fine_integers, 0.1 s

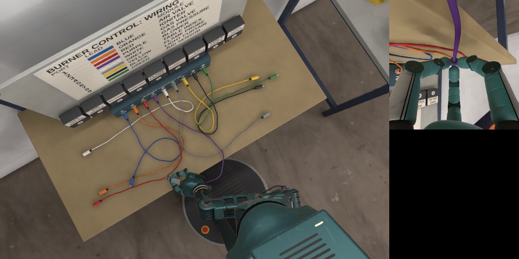R 275 164 41, 53 55 -64, -40 83 38, 7, tips 0 -15 151, 13 7 151, -5 3 147. Base. Camera 269 62 1281, 11 -6 -99, -51 -86 0
27469,16373,4068,-3319,23428,6761,708,0,-1524,15102,1270,733,15120,-486,281,14695,0,0,0

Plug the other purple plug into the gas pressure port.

27479,16378,4408,-3311,23431,6746,0,0,-1110,14941,719,283,14818,-692,355,14824,-10,0,-2
